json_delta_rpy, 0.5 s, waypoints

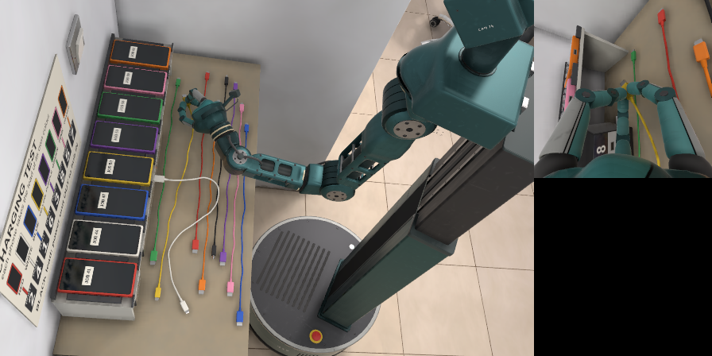R 586 -31 70, 79 -44 -43, -34 27 -90, 6, tips 0 -3 146, 13 8 151, -14 8 152. Base. Camera 205 733 1228, 7 -49 -87, -89 -41 17

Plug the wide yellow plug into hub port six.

{"arm": {"position": {"x": -65.9, "y": 5.2, "z": 37.5}, "rotation": {"roll": -0.5, "pitch": 4.2, "yaw": 33.6}, "grip": 0.00, "thumb": {"thumb_x": 0.0, "thumb_y": -0.2, "thumb_z": 0.1}, "index": {"index_x": -16.4, "index_y": -9.6, "index_z": -9.9}, "middle": {"middle_x": 17.7, "middle_y": -9.8, "middle_z": -10.0}}, "base": {"forward": -0.1, "left": 0.0, "turn_left": 0.0}}
